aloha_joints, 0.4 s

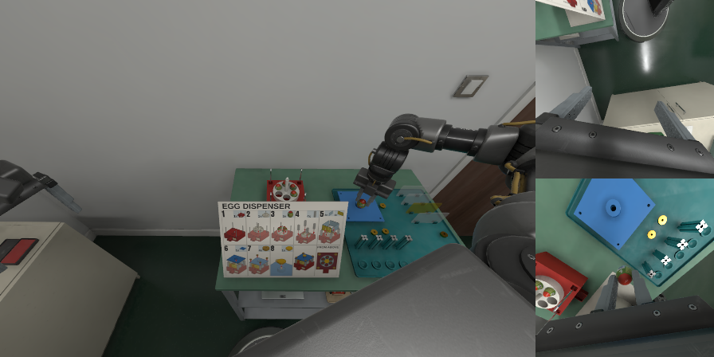R joints 81 76 -96 108 -77 -6 1, 392 -516 201, 0 0 -100, -87 -50 0, 26. L joints 139 39 -122 124 -70 31 -145, 430 279 460, 0 0 -100, -71 71 0, 110. Torso joints 919. Base. Camera 124 -31 775, 63 -26 -73, -38 -93 0
[2.420, 0.676, -2.132, 2.168, -1.229, 0.537, -2.528, 1.00, 1.418, 1.326, -1.674, 1.885, -1.343, -0.112, 0.025, 0.24, 0.919, 0.000, 0.000, 0.000]

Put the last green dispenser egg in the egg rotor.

[2.418, 0.677, -2.132, 2.167, -1.228, 0.536, -2.528, 1.00, 1.637, 1.035, -1.905, 1.765, -1.294, -0.018, 0.114, 0.19, 0.920, 0.000, 0.000, 0.000]
